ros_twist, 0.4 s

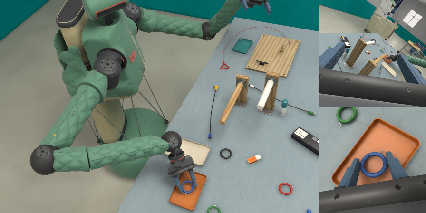R 518 -715 22, 34 -55 -76, -85 -52 -1, 54. L 789 64 364, 22 -97 -7, -91 -24 33, 110. Camera 682 -1399 1315, -20 64 -74, 98 16 -13

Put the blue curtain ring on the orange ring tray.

right_twist: {linear: {x: -0.001, y: 0.000, z: -0.002}, angular: {x: 0.00, y: 0.00, z: 0.00}}
right_gripper: {position: 0.069}
left_twist: {linear: {x: 0.000, y: 0.000, z: 0.000}, angular: {x: 0.00, y: 0.00, z: 0.00}}
left_gripper: {position: 0.110}
